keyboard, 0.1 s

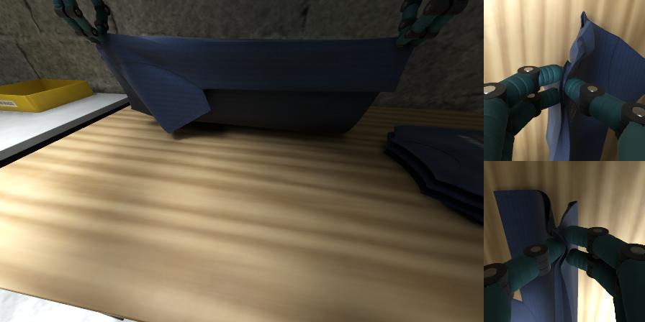R 295 1 360, 2 99 13, -15 13 -98, 0, tips 0 -9 144, 12 8 145, -12 8 145. L -322 -2 461, 1 99 13, 16 -13 98, 1, tips 0 8 143, 12 -10 145, -12 -9 145. Base. Head 5 38. Camera 255, 0 61 79, 100 0 0

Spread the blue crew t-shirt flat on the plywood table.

R> d1 r2 w2 x1 L> d1 r2 w1 x1
